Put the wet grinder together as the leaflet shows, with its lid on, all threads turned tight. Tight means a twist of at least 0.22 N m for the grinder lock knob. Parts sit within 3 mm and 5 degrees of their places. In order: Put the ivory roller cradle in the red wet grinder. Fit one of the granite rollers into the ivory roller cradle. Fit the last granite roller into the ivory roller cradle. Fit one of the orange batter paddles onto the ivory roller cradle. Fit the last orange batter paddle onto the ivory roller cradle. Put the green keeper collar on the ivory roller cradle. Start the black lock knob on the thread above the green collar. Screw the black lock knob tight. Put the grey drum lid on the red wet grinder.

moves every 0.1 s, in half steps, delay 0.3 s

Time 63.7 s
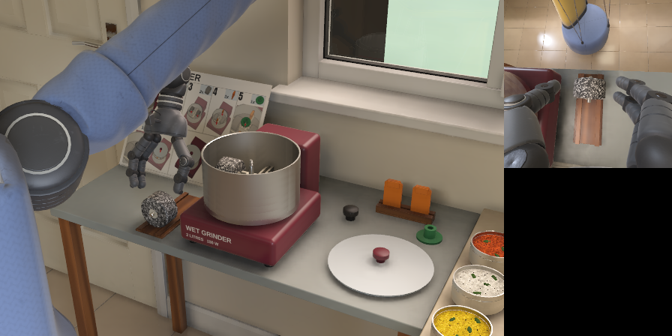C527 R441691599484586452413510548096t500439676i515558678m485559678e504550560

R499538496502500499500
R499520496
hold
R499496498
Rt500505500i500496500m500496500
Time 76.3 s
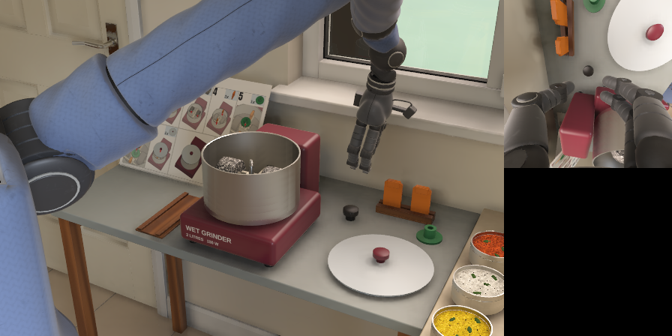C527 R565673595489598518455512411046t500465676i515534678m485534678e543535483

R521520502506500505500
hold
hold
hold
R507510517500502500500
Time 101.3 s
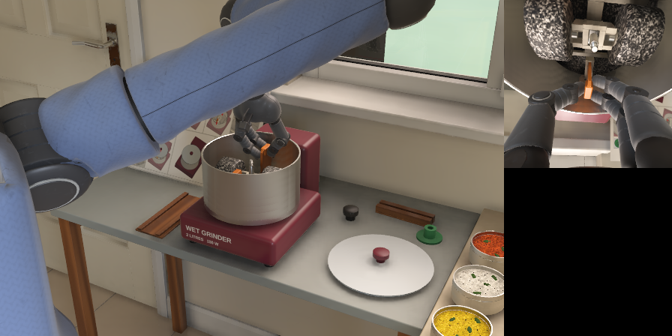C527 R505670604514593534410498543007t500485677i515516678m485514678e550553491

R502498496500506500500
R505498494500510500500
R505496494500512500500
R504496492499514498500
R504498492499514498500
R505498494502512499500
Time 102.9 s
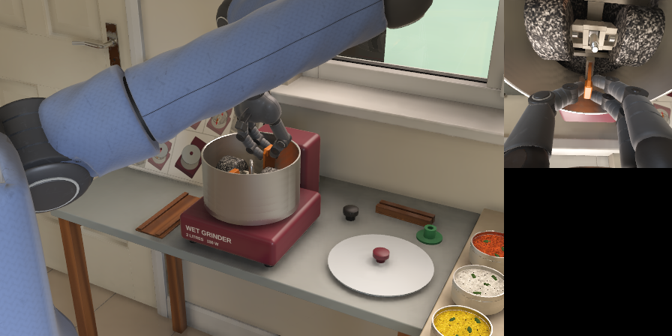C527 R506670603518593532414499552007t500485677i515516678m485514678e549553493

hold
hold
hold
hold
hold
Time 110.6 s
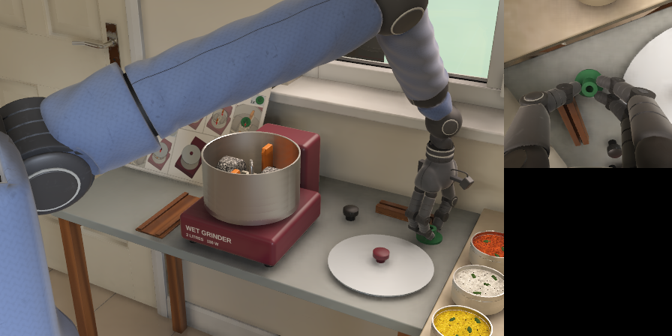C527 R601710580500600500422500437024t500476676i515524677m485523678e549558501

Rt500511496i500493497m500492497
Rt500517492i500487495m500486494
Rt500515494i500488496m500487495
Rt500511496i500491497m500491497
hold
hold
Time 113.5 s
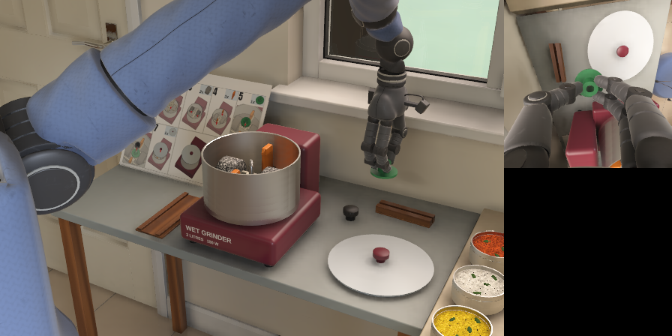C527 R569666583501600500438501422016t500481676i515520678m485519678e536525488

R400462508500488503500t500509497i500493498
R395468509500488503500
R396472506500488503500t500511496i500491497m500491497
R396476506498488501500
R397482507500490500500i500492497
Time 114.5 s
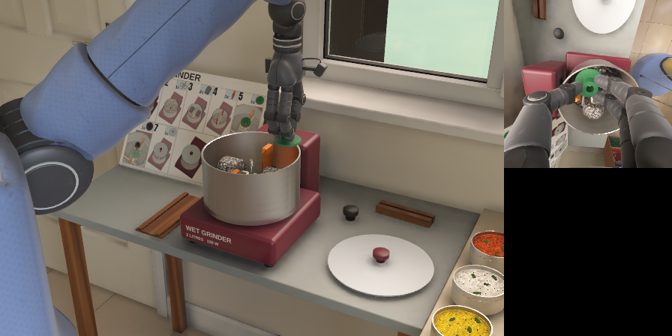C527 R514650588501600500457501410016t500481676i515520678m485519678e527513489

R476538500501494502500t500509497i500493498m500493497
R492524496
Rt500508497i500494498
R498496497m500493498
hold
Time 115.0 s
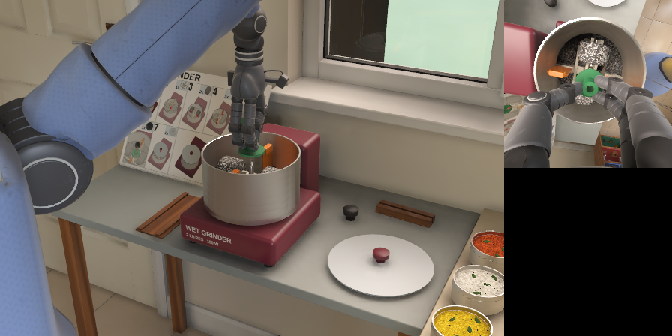C527 R497658590500600500464500407016t500481676i515520677m485519678e528518497

R499498498
R500502500499500498500
R500506500498500497500
R497508500497500495500
R497508500
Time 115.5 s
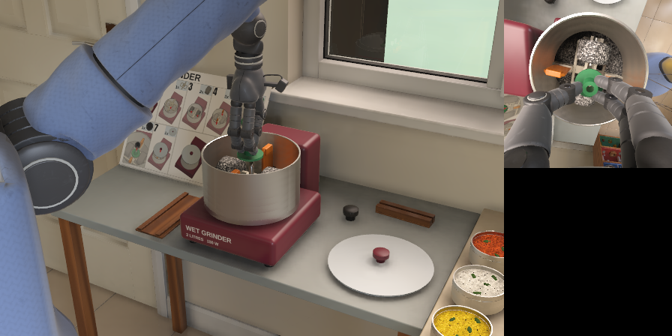C527 R496659590500600500465500406016t500480676i515520678m485519678e528519498

R497508500499500498500
R499506498499500498500
R499508496
R498508497
R498508497
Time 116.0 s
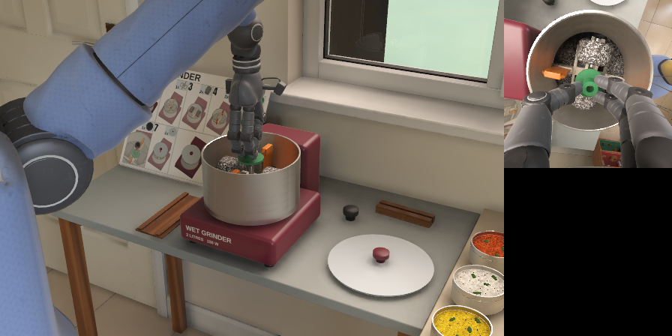C527 R496662590502600498465499406016t500480676i515520678m485519678e527519502

R499508498
R500508497
R500508497
R498508497
R498508497
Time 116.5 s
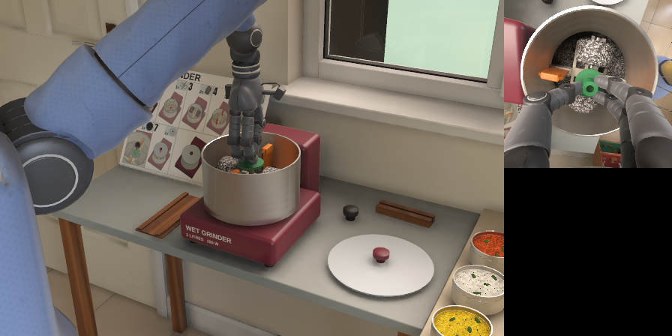C527 R496665590503600497465498406016t500480676i515520678m485519678e527521504

R499506498
R499506498
R498508497
R499508496
R500508497
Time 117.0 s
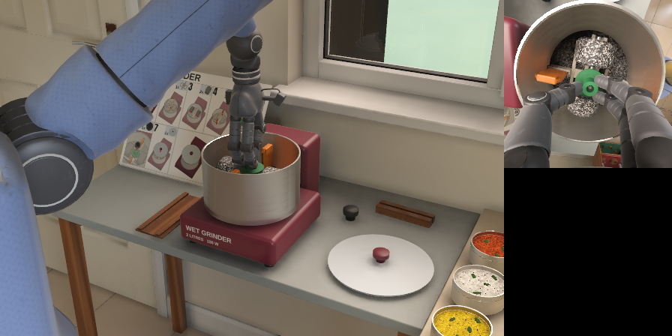C527 R496668590503600497465498406016t500480676i515520678m485519678e528523505

R499508498
R499510498
R498508497
R498506497
Ri500493498
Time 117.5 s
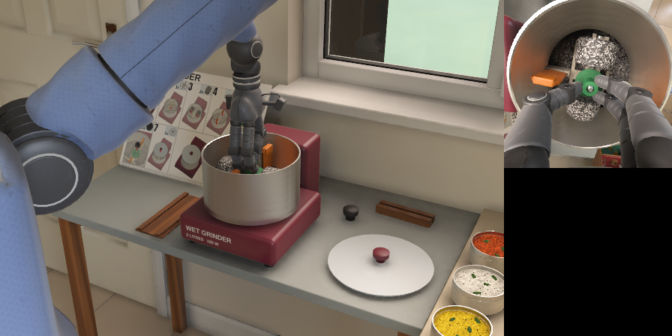C527 R496671590503600497465498406016t500481676i515520678m485519678e529525507

R499496498t500510497i500492498m500491497
Rt500511496i500491497
hold
hold
hold
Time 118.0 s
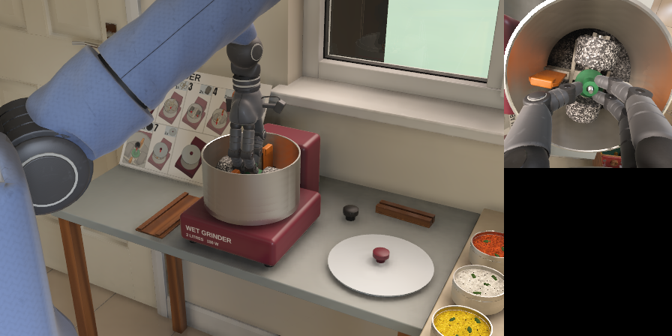C527 R496672590503600497465499406016t500481676i515520678m485519678e529525507

hold
Rt500508497i500493498m500493498
Rt500503499i500498499m500498499
Rt500499500i500501500m500501500
Rt500498500i500502500m500502500
Rt500497500i500503500m500503500
Rt500496500i500504500m500504500
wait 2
Rt500498500i500499500
Rt500498500i500499500m500501500
hold
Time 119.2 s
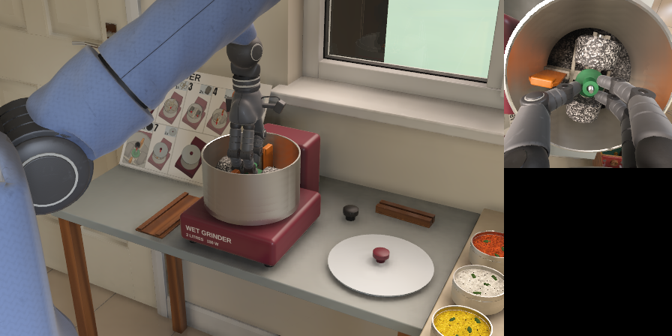C527 R496673591503600497465498406026t500476676i515526678m485524678e529525507

Ri500501500m500501500
hold
R499492496
R500472497t500499500
R507448500500496500500t500495501i500504500m500505500
R533434506501488502500t500491501i500508500m500509500
R564434511501480502500
R585446515501476502500t500495500
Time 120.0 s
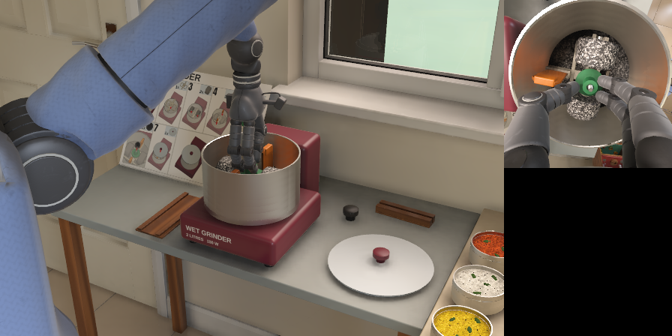C527 R497669590503600497465498406030t500473676i515526678m485525678e529524506

R594458518500474500500
R597474519500476500500
R600486519502476499500
R600502517503476500500
R598516516502476499500
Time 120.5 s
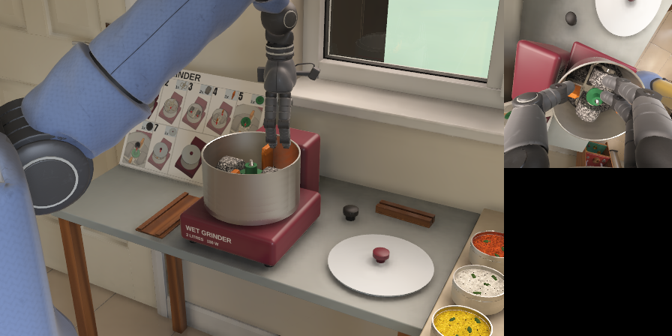C527 R517655594502600498485499401046t500465677i515534678m485534678e526516498

R590536516500476500500
R582554515502476499500
R570572512503476500500
R555584508503476500500
R540592504502476499500
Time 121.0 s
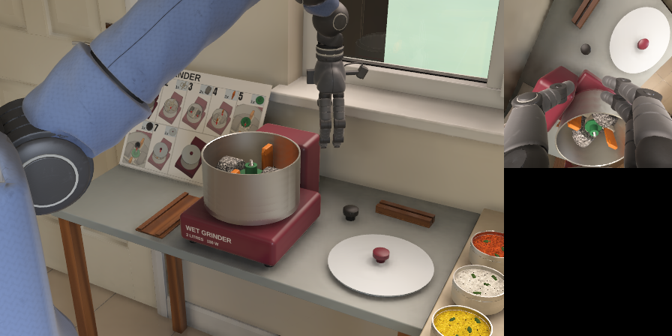C527 R543660600501600499507499400047t500465677i515534678m485534678e526518501

R528596502502476499500
R517594500502478499500
R507588500502478499500
R503572498502482499500
R500554497503488500500
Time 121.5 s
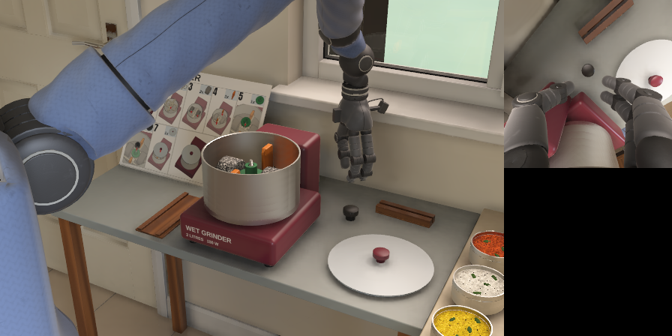C527 R556685602500600499530500405047t500465677i515534678m485534678e532531511

R498528497
R498506497
hold
hold
R497520500499500498500
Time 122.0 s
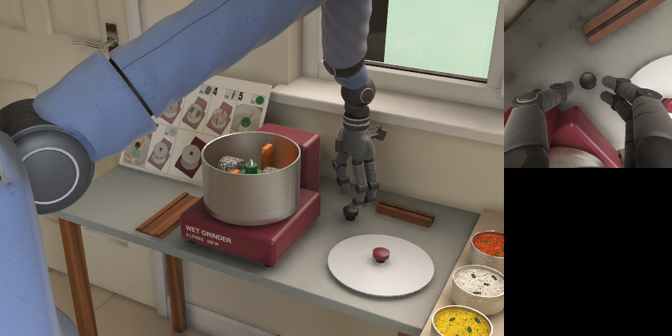C527 R557700603500600500541500409047t500465677i515534678m485534678e535541517

R497542502
R498548501
R499532498
R498514497
R498500497
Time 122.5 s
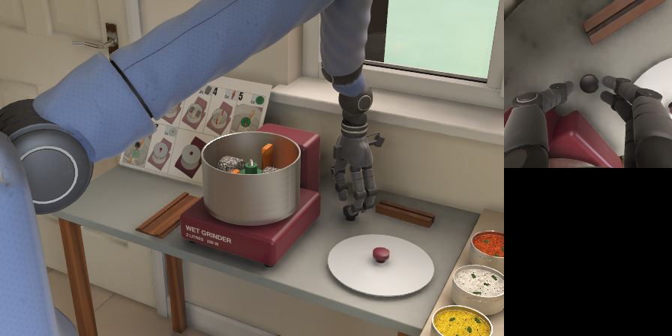C527 R557706603500600500541500409047t500465677i515534678m485534678e536545519

hold
Rt500505500i500496500m500496500
Rt500512500i500488500m500488500
Rt500512500i500488500m500488500
Rt500504499i500497499m500497499
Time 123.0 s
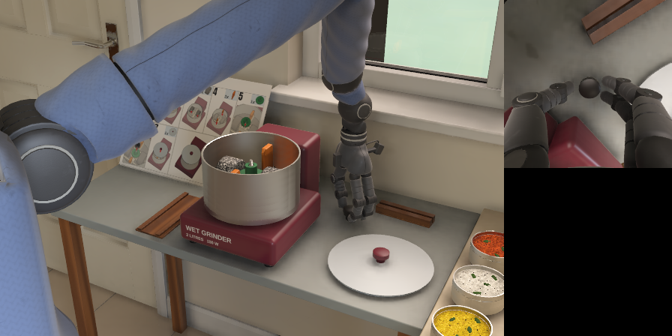C527 R556710603501600500541500409046t500465677i515534678m485534678e537548520

Rt500511495i500492497m500492497
Rt500521491i500485494m500485494
Rt500526489i500480493m500480493
Ri500480493m500480493
Rt500525490i500479493m500479493
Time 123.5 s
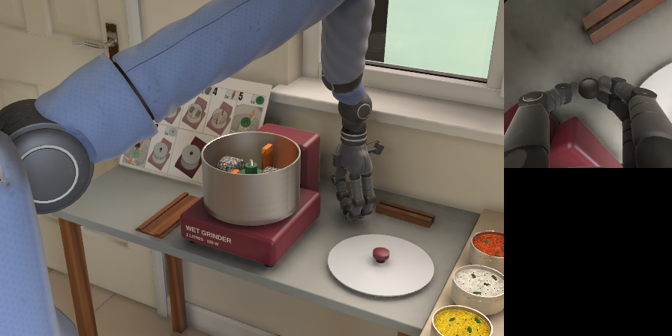C527 R556710603500600500541500409028t500475676i515526678m485526678e537548520

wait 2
R499466498500494500500
R496432498500490500500
R490404497500484500500
R485392493500478500500
R480386492500476500500
R470388492498476501500
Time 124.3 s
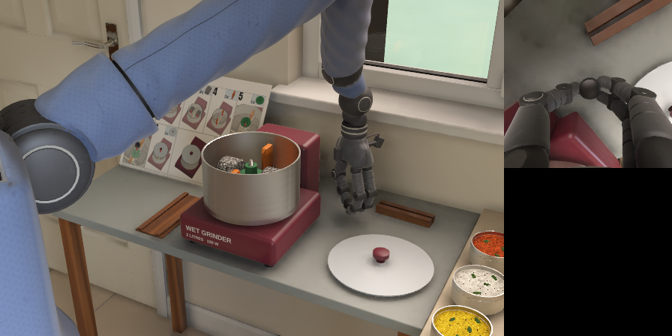C527 R556704603501600500544500410026t500476675i515525677m485525677e535543519

R459392490498476501500
R450396489500476503500
R440402484500476503500
R433410482498476501500
R422420480498476501500
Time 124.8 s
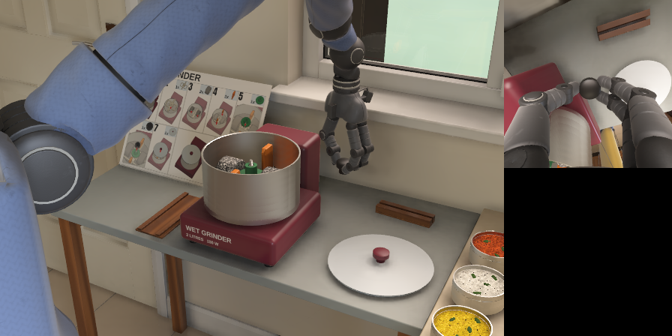C527 R549675602501600500562499422026t500476675i515525677m485525677e524521511

R412432480498476501500e479464471
R403444478498476501500e517496458
R398458475500476503500e547526456
R394476473500476503500e545534470
R394496475498478501500e520520498
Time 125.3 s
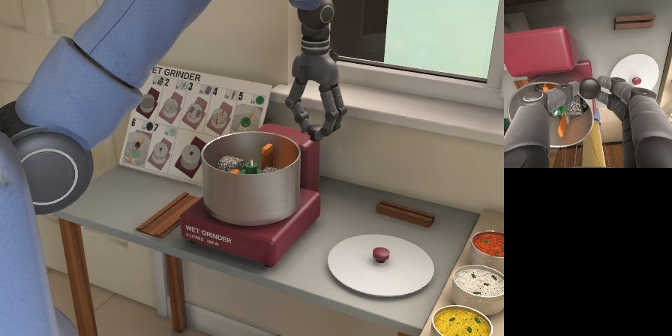C527 R530652597501600500578499438026t500476675i515525677m485525677e513504501

R400522478498478501500
R417544481498478501500
R452552488498484501500
R480550492500490503500
R494528495
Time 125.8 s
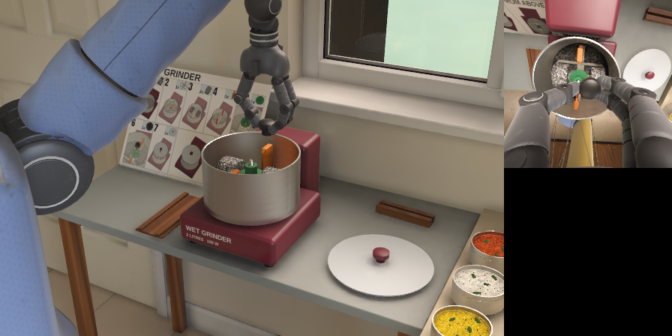C527 R503649591501600500590499456026t500476675i515525677m485525677e519507494

R498506497501498502500
hold
hold
hold
R498502497
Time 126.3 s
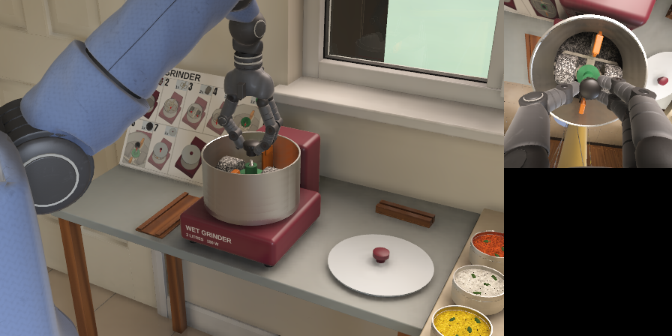C527 R496659590500600500594500465026t500476675i515525677m485525677e521511499

R498506497
R497508495
R497508495
R498508497
R500508497
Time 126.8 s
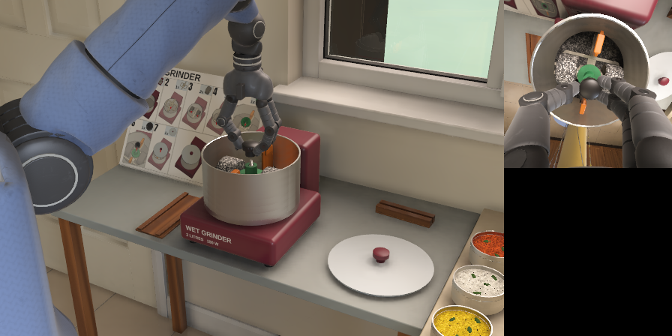C527 R496660590500600500594500465026t500476675i515525677m485525677e522512500

R500508497
R498508497
R498508497
R498510497
R498506497
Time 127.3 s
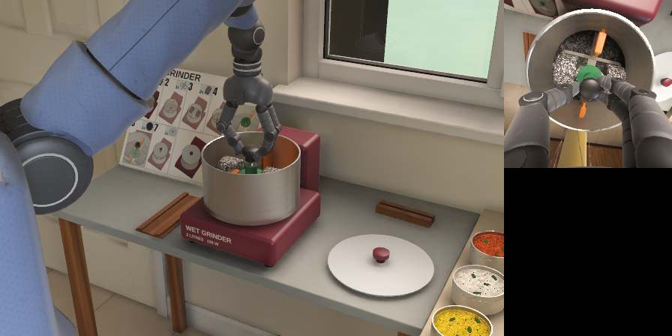C527 R495663590500600500594500465026t500476675i515525677m485525677e522513501

R498496497
hold
hold
hold
hold
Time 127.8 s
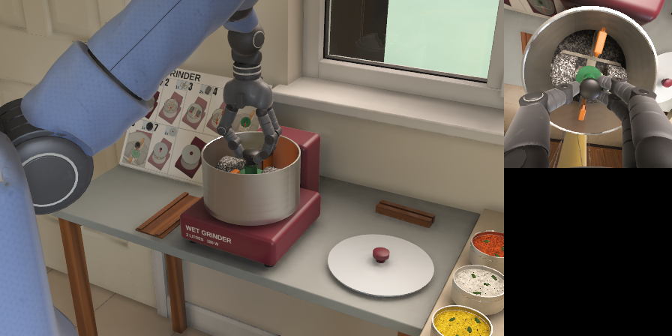C527 R496665589500600500594500465026t500476676i515525677m485525677e523514502

hold
R496498498500506500500
R496498498500542500500t500520492i500483494m500483494
R497498500501578502500t500516495i500486496m500486496
R499498498503596500500t500513496i500488497m500488497
R499498498502600499500t500512496i500489497m500489497
R498498497500600500500t500511496i500490497m500490497
R498498497500598500500t500510497i500491498m500491498
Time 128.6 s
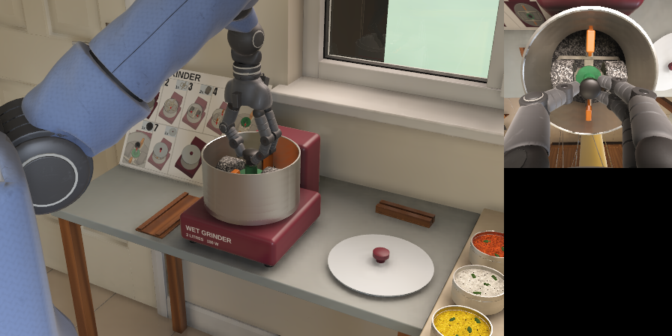C527 R496665590500600500579500439027t500476676i515525677m485525677e525517502

R498498497500600500500t500509497i500492498m500492498
R498498497502600499500
R497498495502600499500t500509497m500493498
R497498495500600500500i500493498e520530500
R496498498500600500500m500494498
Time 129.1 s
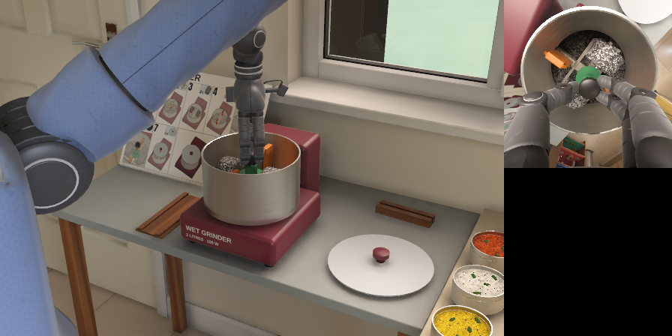C527 R496665590500600500499500400028t500475676i515525678m485525678e532525500

R496498498502598499500
R495498496502600499500
R497498495500600500500
R496498498500600500500t500512496
R495498496500600500500
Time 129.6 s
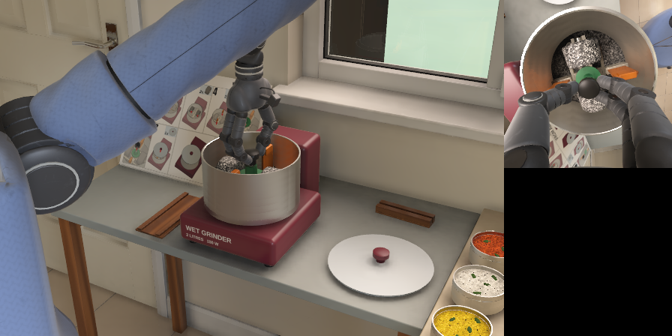C527 R497665589500600500420500440028t500473676i515524677m485524677e538532498

R495498496500598500500t500513496i500493498m500494498
R495498496500598500500
R495498496500600500500
R495498496500600500500
R495498496500600500500e510522503
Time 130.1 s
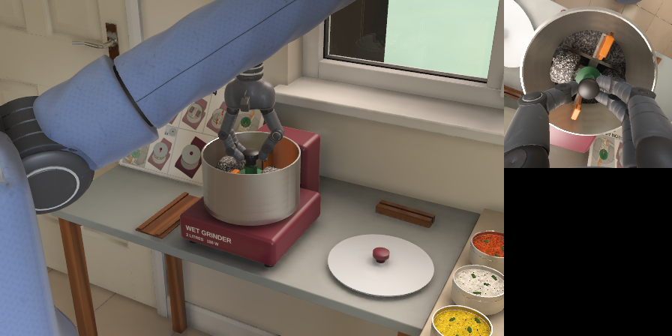C527 R497665589500600500404500528028t500473676i515524677m485524677e542540497

R493498497500600500500
R493498497500596497500
R493498497500594497500t500511497i500494499m500494499
R493498497500596500500t500505498i500497499m500497499
R493498497501596502500t500499500i500501500m500500499
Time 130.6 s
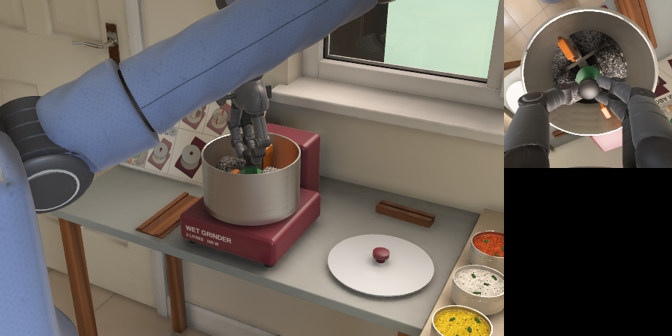C527 R497665589500600500465500594028t500473676i515524677m485524677e545545497

R494500499500558500500t500498500i500501500m500501500
R496498498500484500500t500497500i500503500m500502500
R498498497500428500500
R499496496500406500500
R502496496500404500500
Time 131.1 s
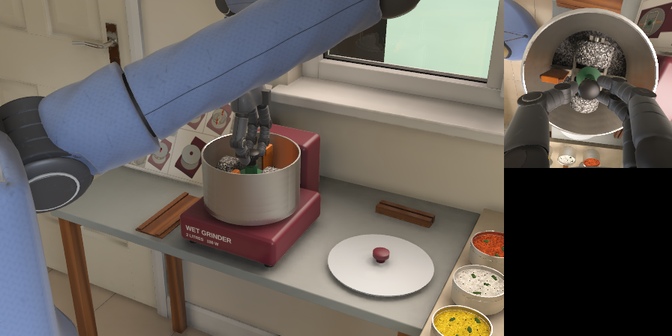C527 R496665589500600500541500591031t500472676i515525677m485527677e547550497

R503496498500402500500
R502496499498404501500i500501500
R499496498500402503500t500499500m500501500
R499496498501402502500i500502500e489476498
R499496498500404500500
